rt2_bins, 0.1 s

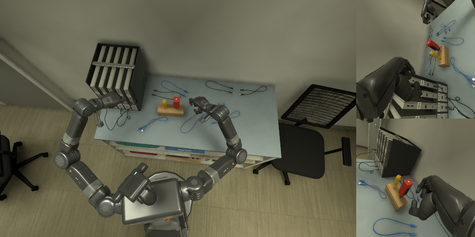R 510 -309 283, 18 31 -93, 89 36 29, 12, tips 17 28 106, 18 66 108, 6 43 75, -10 40 66, -22 39 59. L 580 111 362, 34 -11 -93, -27 94 -21, 12, tips 17 -28 106, 17 -66 108, 6 -44 74, -10 -40 66, -21 -39 60. Base. Camera 57 -129 1354, 35 -7 -93, -18 -98 1

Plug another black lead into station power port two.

0 128 128 128 128 128 128 223 128 128 128 128 128 128 128 128 128 128 128 128 128 128 128 128 128 128 128 128 128 224 128 128 128 128 128 128 128 128 128 128 128 128 128 128 128 123 107 130
